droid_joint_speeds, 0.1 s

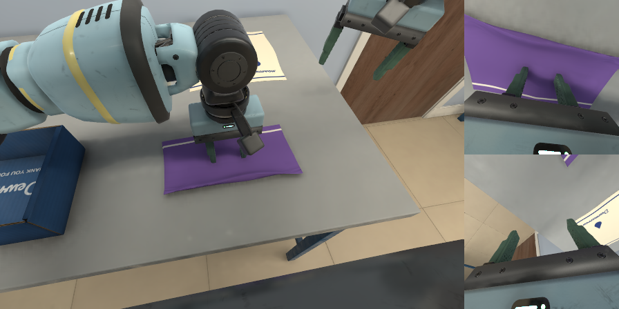R joints 137 55 -83 105 -87 97 -99, 542 -291 132, 18 0 -98, 50 86 9, 91. L joints 126 7 -89 95 91 -91 88, 464 -46 14, -1 -1 -100, -1 100 -1, 50. Torso joints 256. Base. Head -10 56. Camera 228 -12 364, 55 -10 -83, -17 -98 0

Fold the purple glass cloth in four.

[0.00, 0.00, 0.00, 0.00, 0.00, 0.00, 0.00, 0.17, 0.00, -0.01, -0.01, 0.00, -0.01, 0.00, 0.01, 0.54, 0.000, 0.000, 0.000, 0.00, 0.00, 0.00]
